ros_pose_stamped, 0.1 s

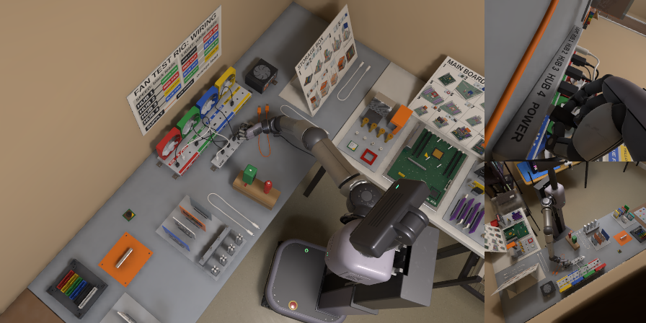R 571 -444 836, 85 -23 -48, 34 93 14, 6, tips 14 27 91, 14 55 92, 5 36 59, -8 34 53. Base. Camera 398 313 2443, 7 -36 -93, -95 -30 5
pose: {position: {x: 0.5712, y: -0.4443, z: 0.8357}, orientation: {x: 0.183, y: 0.841, z: -0.029, w: 0.509}}
gripper: {position: 0.0061}
thumb: {thumb_x: 0.0140, thumb_y: 0.0265, thumb_z: 0.0907}
index: {index_x: 0.0145, index_y: 0.0545, index_z: 0.0919}
middle: {middle_x: 0.0050, middle_y: 0.0360, middle_z: 0.0592}
ring: {ring_x: -0.0082, ring_y: 0.0344, ring_z: 0.0526}
base: {forward: 0.0000, left: 0.0000, turn_left: 0.000}

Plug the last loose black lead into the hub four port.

pose: {position: {x: 0.5720, y: -0.4425, z: 0.8421}, orientation: {x: 0.179, y: 0.875, z: -0.035, w: 0.448}}
gripper: {position: 0.0138}
thumb: {thumb_x: 0.0155, thumb_y: 0.0202, thumb_z: 0.0914}
index: {index_x: 0.0144, index_y: 0.0561, index_z: 0.0917}
middle: {middle_x: 0.0050, middle_y: 0.0357, middle_z: 0.0615}
ring: {ring_x: -0.0082, ring_y: 0.0338, ring_z: 0.0553}
base: {forward: 0.0000, left: 0.0000, turn_left: -0.001}
